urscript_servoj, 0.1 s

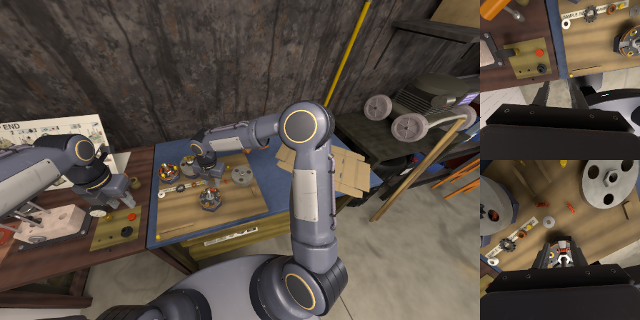R joints -17 42 16 92 -32 62 79, 457 -14 92, 0 0 -100, -50 -87 0, 39. L joints -15 3 -10 107 -20 72 -4, 372 255 204, 0 0 -100, -26 -97 0, 40. Torso joints 503. Base. Camera 48 -20 665, 65 -18 -74, -27 -96 0
servoj([-0.2955, 0.7372, 0.2879, 1.6052, -0.5621, 1.0821, 1.3832]) # right
rq_move(164) # right
servoj([-0.2583, 0.0593, -0.1803, 1.8678, -0.3569, 1.2626, -0.0657]) # left
rq_move(163) # left
set_torso([0.503])
set_base([0.000, 0.000, 0.0000])

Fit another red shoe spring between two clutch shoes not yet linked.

servoj([-0.2581, 0.8266, 0.2854, 1.4823, -0.5858, 1.1036, 1.3549]) # right
rq_move(148) # right
servoj([-0.2579, 0.0605, -0.1806, 1.8675, -0.3568, 1.2619, -0.0660]) # left
